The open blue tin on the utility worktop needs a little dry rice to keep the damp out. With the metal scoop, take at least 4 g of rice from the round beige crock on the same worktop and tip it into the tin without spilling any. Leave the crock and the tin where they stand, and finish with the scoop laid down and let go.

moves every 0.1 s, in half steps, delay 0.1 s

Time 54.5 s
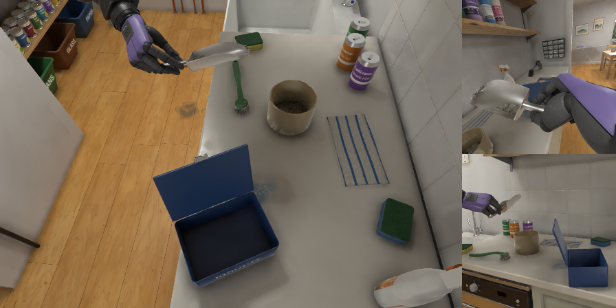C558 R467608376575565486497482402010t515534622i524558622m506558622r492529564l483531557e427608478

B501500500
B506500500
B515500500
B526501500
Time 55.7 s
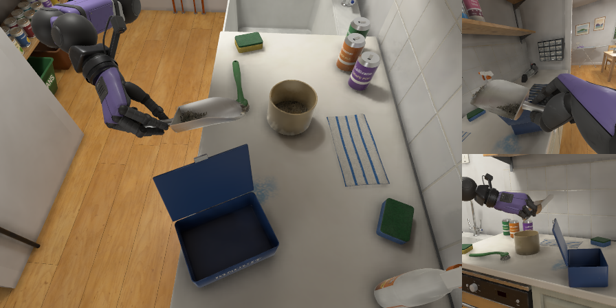C558 R464608330575564486497482402010t515534622i524558622m506558622r492529564l483531557e423608437

B567500499
Rm500494498 B563501500
B557501500
B549500500
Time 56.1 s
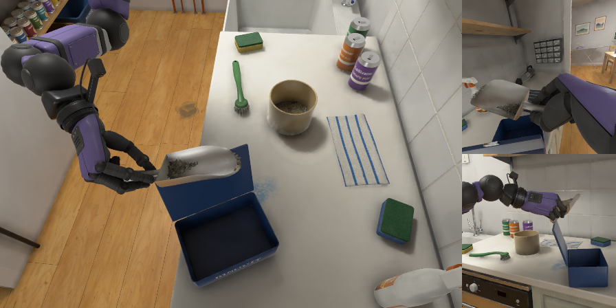C558 R461608303575564486497482402010t515534622i524559622m506558622r492529564l483531557e421608409

B540500500
B530500500
B520500500
R498500501500502500500
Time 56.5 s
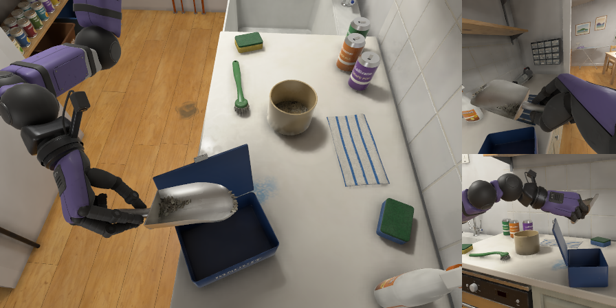C558 R459608287575564486497482402010t515534622i524559622m506558623r492529564l483531557e419608391

hold
R501502502
hold
hold
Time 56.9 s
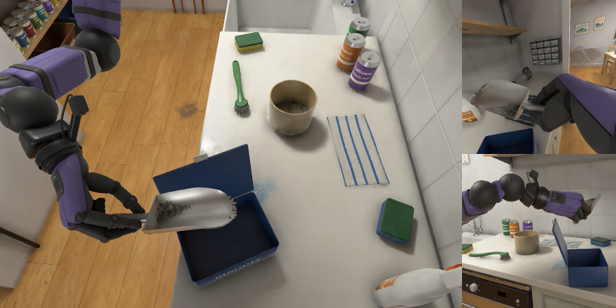C558 R459608286575565486497482402010t515534622i524559622m506558623r492529564l483531557e419608389

hold
R496520493500498500500
R493542484500494500500
R488568477500488500500
R486582471498486501500
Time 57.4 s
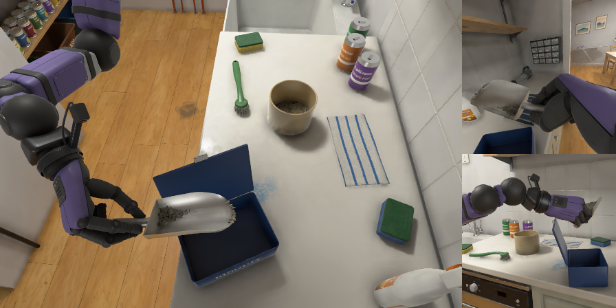C558 R458612285575565487499482402010t515534622i524559622m506558623r492529564l483531557e419608389

R486598475499484504500
R488604483499484509500
R491588492497484516500
R494564502490486522500
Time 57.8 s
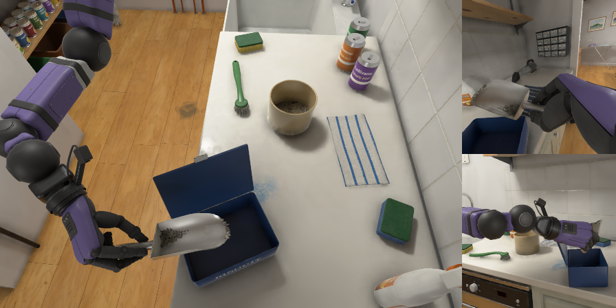C558 R456631280574567495510482402010t515534622i524559622m506558623r492529564l483531557e416602383

R501522502483490525500
R507490502477496526500
R512470498473498528500
R513468502471498528500
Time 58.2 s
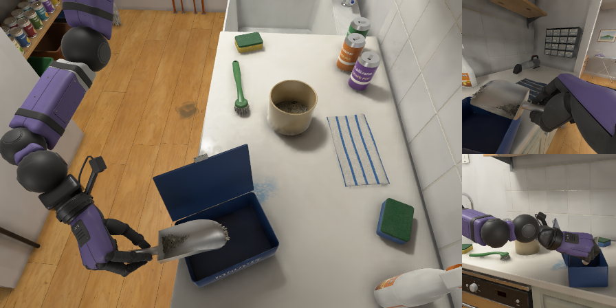C558 R455638280562578492521474406010t515534622i524559622m506558623r492529564l483531557e417603384

R516468503471496528500
R519472506473496528500
R522474510473496528500
R523474513473498526500
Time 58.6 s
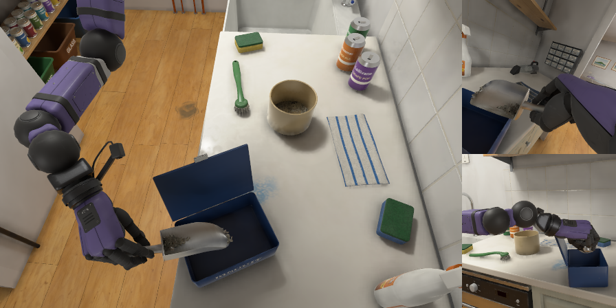C558 R458632280545586477530461413010t516534622i524559622m506558623r492529564l483531557e423609391

R526476515473498526500
R526480515473496526500
R523486513469492521500
R516492511469486514500
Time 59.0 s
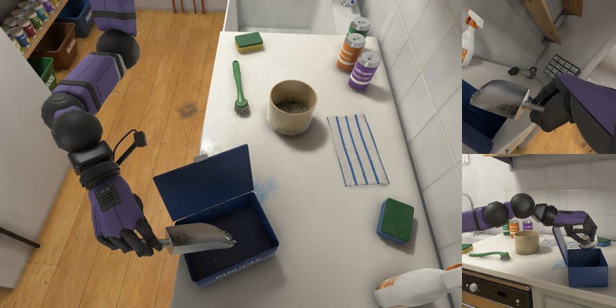C558 R462628282529587461541452423010t516534622i524559622m506558623r492529564l483531557e428615398

R511496507466482507500
R508498504467478502500
R504502505468478500500
R503502503468478500500
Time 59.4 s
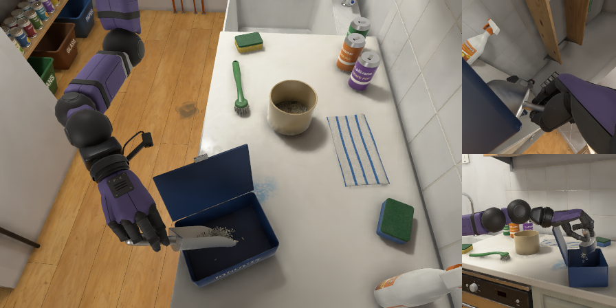C558 R465626283528578444553439441010t516534622i524559622m506558623r492529564l483531557e428617403

R504502505468478500500
R504502505468476500500
R504504505468476500500
R503504503468478500500
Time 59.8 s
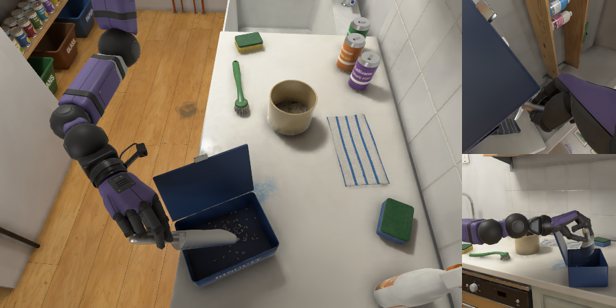C558 R466626284538564433561428466010t516534622i524559622m506558623r492529564l483531557e426616402

R503506503471478501500
R501504504473480500500
R501502502479484500500
R501504504485490501500
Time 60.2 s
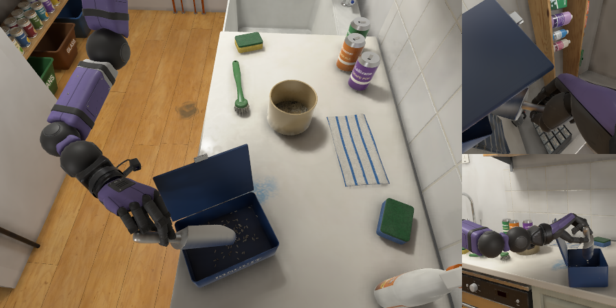C558 R467626285548549427565424492010t515534622i524559622m506559623r492529564l483531557e422612395

R500500500492494501500
hold
hold
Ri497488496m500492496
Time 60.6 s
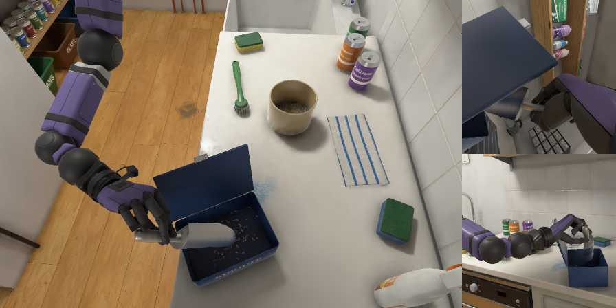C558 R467626285552544427565424501010t515534622i524559622m506559623r492529564l483531557e420609391

hold
R500500500
Rm499493497
hold
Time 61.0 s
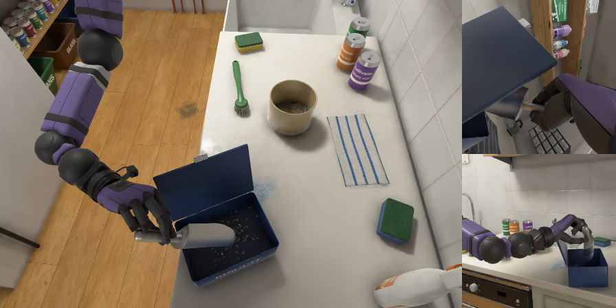C558 R467627285552544427565424501010t515534622i523559622m507559623r492529564l483531557e420609391

R501500502
hold
R501500502
hold
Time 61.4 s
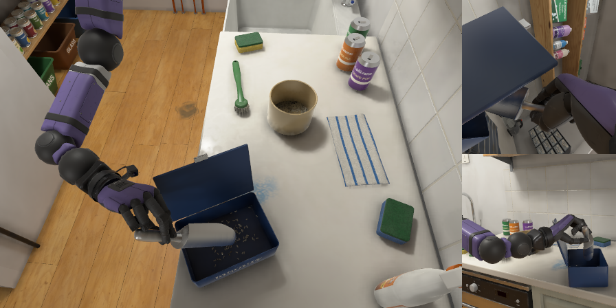C558 R467627285552544427565424501010t515534622i523559622m507559623r492529564l483531557e420609391

hold
R502482487
R503470478
R501488491
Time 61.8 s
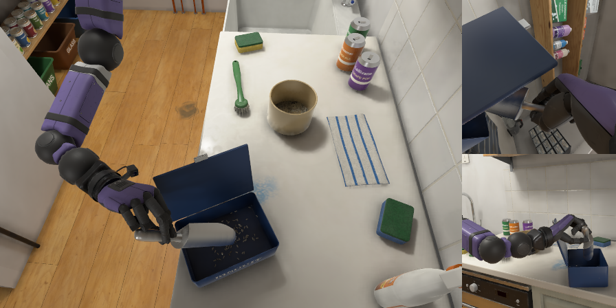C558 R467626285552544427565424500010t515534622i523559622m507559623r492529564l483531557e420609390

R499518515
R499508509
R502480487
R499490492
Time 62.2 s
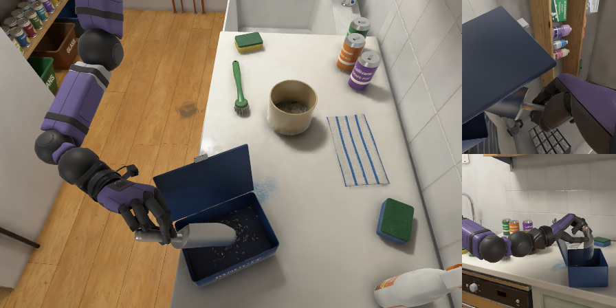C558 R468626285552544427565424500010t515534622i523559622m507559623r492529564l483531557e420609391

R497522516
R496528520
hold
Rt503520492i499489497m499492497
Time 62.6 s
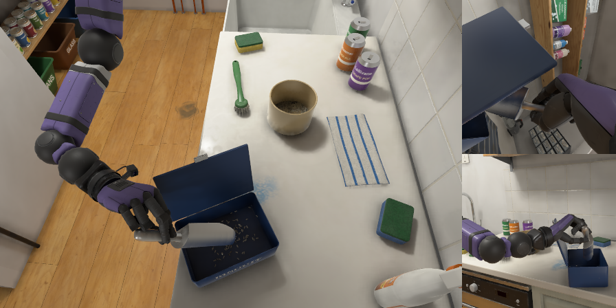C558 R467627286552544427565424500010t515534622i523559622m507559623r492529564l483531557e420609391

hold
R500498500
R497490499506504498500
R492478496512508498500
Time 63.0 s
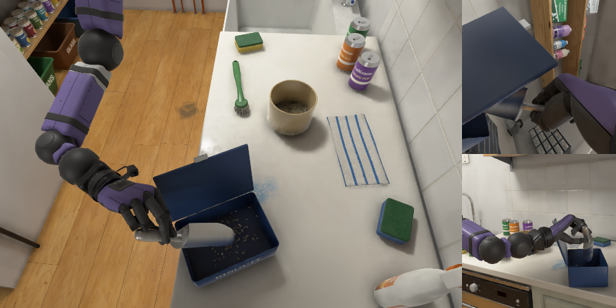C558 R467627285552544427565424501010t515534622i523558622m506559623r492529564l483531557e420609391

R487468494518514496500
R484458490520518496500m500491496
R487456492524520496500
R491454490528522497500
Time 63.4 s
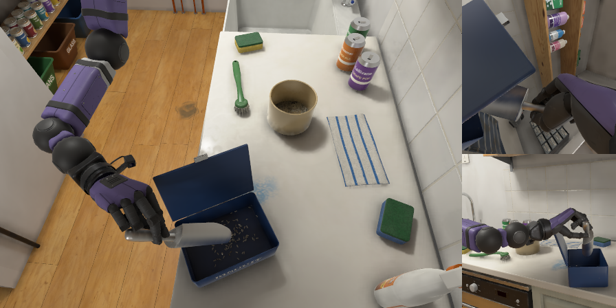C558 R465621284546551428563424486010t515534622i523558622m507559623r492529564l483531557e422613397

R501458489528524501500
R518464490525524505500
R548472486519524513500
R573478485515524520500
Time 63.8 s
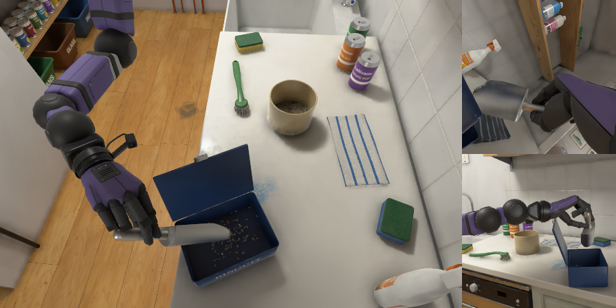C558 R465613282535565433560429462010t515534622i523558622m507559623r492529564l483531557e426615400

R593482489512522525500
R600484491511522528500
R605484493512520530500t505521492
R604482498512516530500
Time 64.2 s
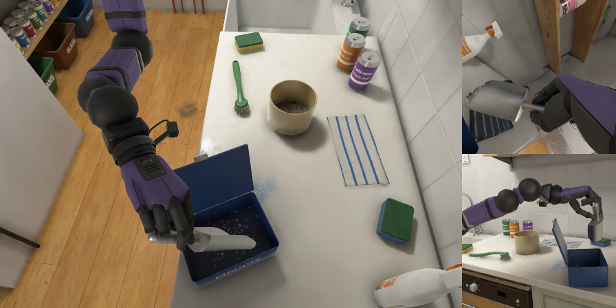C558 R481610279512576436562444445010t515534622i523558622m507559623r492529564l483531557e438615399

R595478503514512529500
R588476505515510527500
R583474509516508524500
R580474514516506524500
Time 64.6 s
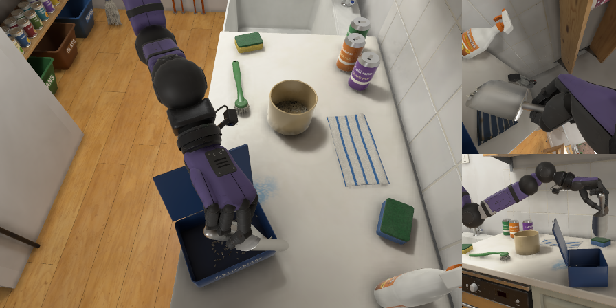C558 R500606279491582444565463434010t515533622i523558622m507558623r492529564l483531557e455609394

R577472517519504525500
R573468523519504525500
R566466527518504524500
R551470528515502520500
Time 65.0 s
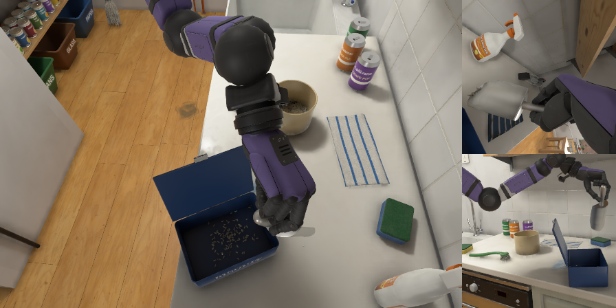C558 R515600284476586456567482428010t516533622i524558622m507558623r492529564l483531557e476595388

R535476522512502517500
R514486512508502510500
hold
R497500499
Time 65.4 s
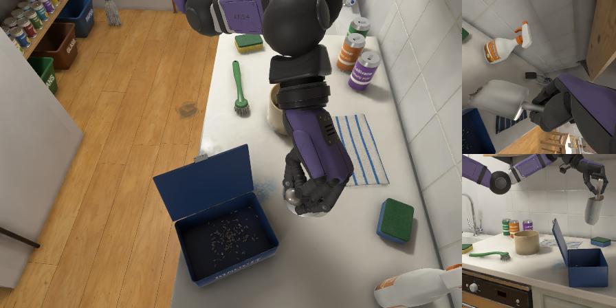C558 R523595289466587463568496426010t516533622i524558622m507558623r492529564l483531557e489581385

hold
hold
hold
hold
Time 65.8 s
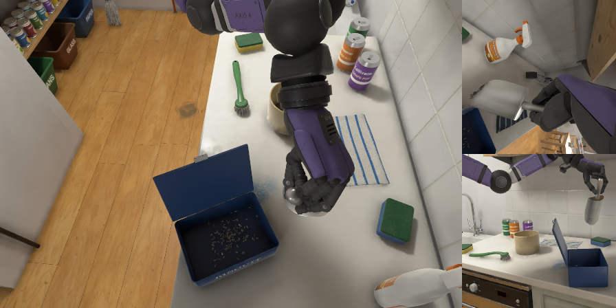C558 R523595289465587464567496426010t516533622i524558622m507558623r492529564l483531557e489581385

B497500500
B490500500
B480500500
B468500500
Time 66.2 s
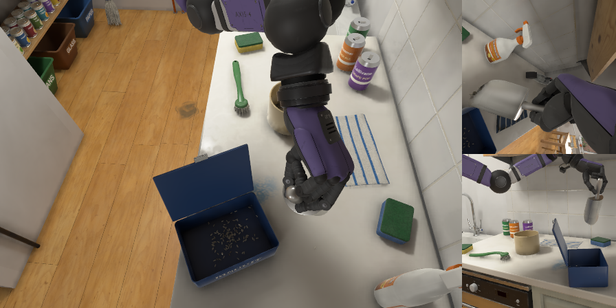C558 R523595290465587464567496426010t516533622i524558622m507558623r492529564l483531557e489581386

B458500500
B449499500
B442499500
B437500500
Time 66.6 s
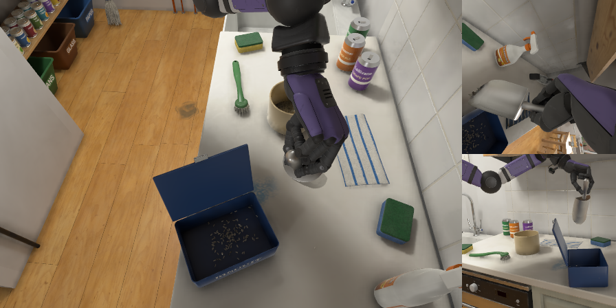C558 R524595306465587464567496426010t516533622i524558622m507558623r492529564l483531557e490581402

B433500500
B430499499
B429499499
B431500500
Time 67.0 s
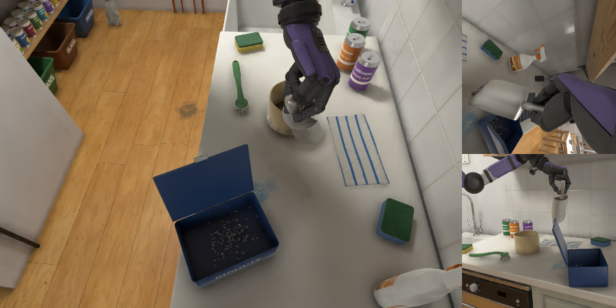C558 R527595334465587464567496426010t516533622i524558622m507558623r492529564l483531557e493581430

B435500500
B440499500
B446499500
Rt504522491i498491497m498491495 B453500500
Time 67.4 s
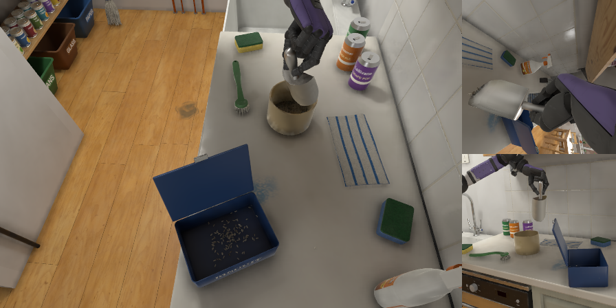C558 R529595361465587464567496426010t516533622i524558622m507558623r492529564l483531557e495581457

B462500500
B473500500
B484500500
Rt502520492i498488497
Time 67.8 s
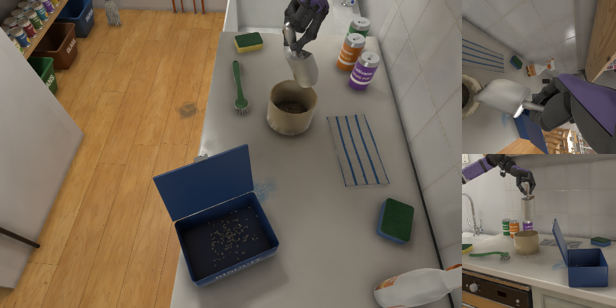C558 R531595378465587464567496426010t517534622i523560622m506558622r492529564l483531557e497581474

hold
hold
hold
hold
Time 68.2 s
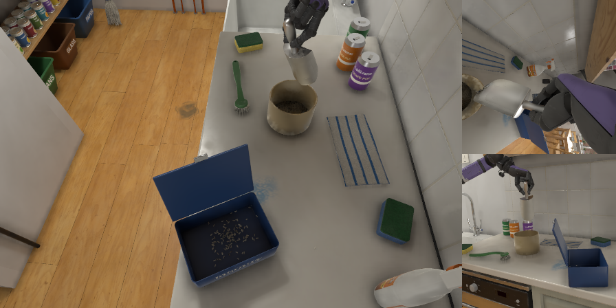C558 R531595379465587464567496426010t516534622i523559622m506558622r492529564l483531557e497581475

R504504501497496503500
R511510503493492504500
R516516505492488507500
R517520507490486509500
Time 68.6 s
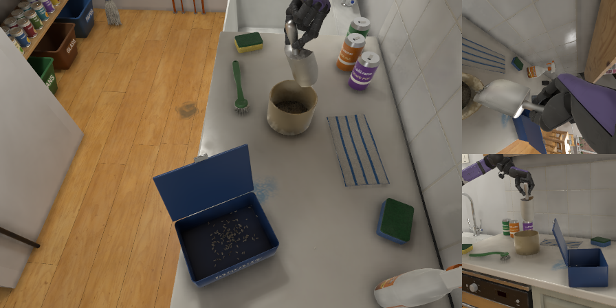C558 R532596379465585460570496429010t516534622i523559622m506558622r492529564l483531557e497583476

R519522506489484510500t501520491i499489497m500492496
R520522508489484510500
R515518506490486508500
R510514505494490506500
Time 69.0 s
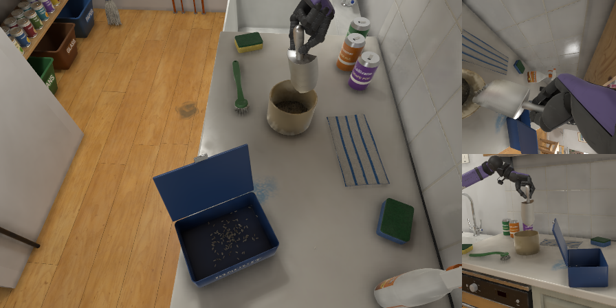C558 R536601380463579450578496437010t516533622i523559622m506557622r492529564l483531557e495589480

R505508503
R504500501498498501500
hold
hold
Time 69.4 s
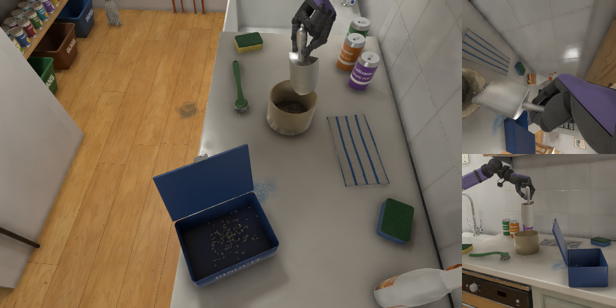C558 R537602381464577447580496440010t516533622i523559622m506557622r492529564l483531557e494591482

hold
hold
R499500498
R499500496
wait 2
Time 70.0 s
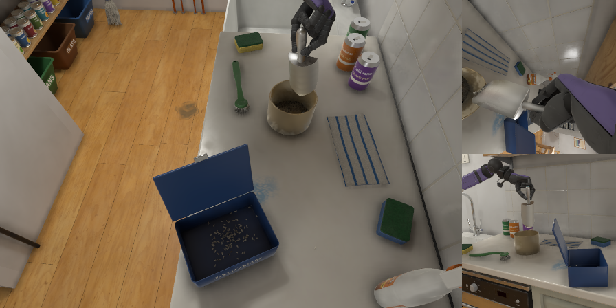C558 R537602380464577447580496440010t516533622i523559622m506557622r492529564l483531557e494591482

hold
R503514503497494503500
R506534506494486506500
R508558512490478509500t501521491i498491497
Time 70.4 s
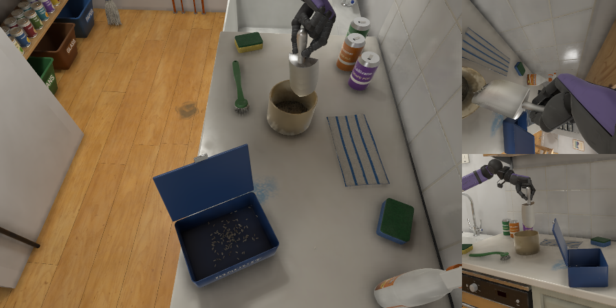C558 R538604380464575445582497442010t516533622i523559622m506557622r492529564l483531557e493592482

R512568511487472511500
R514578510486468509500
R516580510484466507500
R513576506485468507500
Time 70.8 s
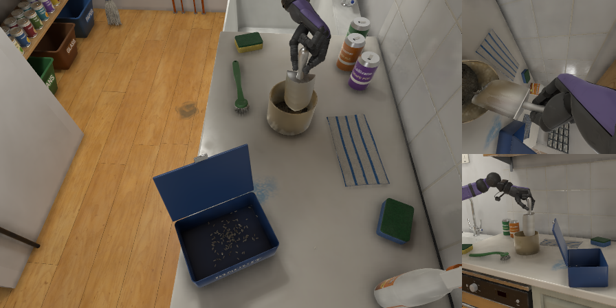C558 R540618382471568432592499460010t515534622i523559622m506558622r492529564l483531557e484603488

R513566506489474504500
R508550499496488499500
R506536500501502497500
R503516497509514495500
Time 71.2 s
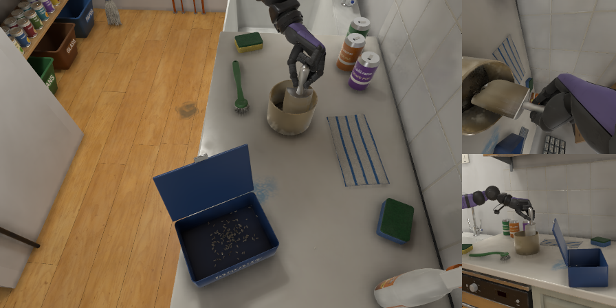C558 R543631383479563425596499473010t515534622i523559622m506558622r492529564l483531557e477609492

R502504499515522493500
R502500499516526493500
R501500502518528492500
R491500499518528490500
